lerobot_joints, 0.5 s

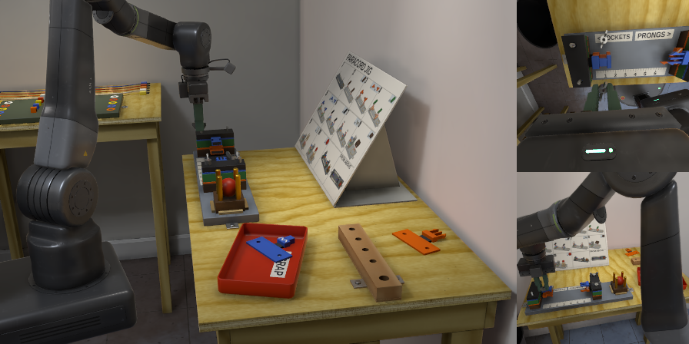R joints -43 25 84 0 70 56, 445 266 938, 0 0 -100, -22 -97 0, 14. Torso joints 338. Base. Camera -15 -1214 1395, 36 86 -36, 92 -40 -2
{"j1.pos": -42.7, "j2.pos": 25.3, "j3.pos": 84.1, "j4.pos": -0.2, "j5.pos": 70.4, "j6.pos": 55.7, "grip.pos": 13, "t1.pos": 337.7, "forward.pos": 0.0, "left.pos": 0.0, "turn_left.pos": 0.0}

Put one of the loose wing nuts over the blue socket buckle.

{"j1.pos": -44.9, "j2.pos": 30.6, "j3.pos": 76.6, "j4.pos": -0.1, "j5.pos": 73.1, "j6.pos": 36.3, "grip.pos": 0, "t1.pos": 337.7, "forward.pos": 0.0, "left.pos": 0.0, "turn_left.pos": 0.0}
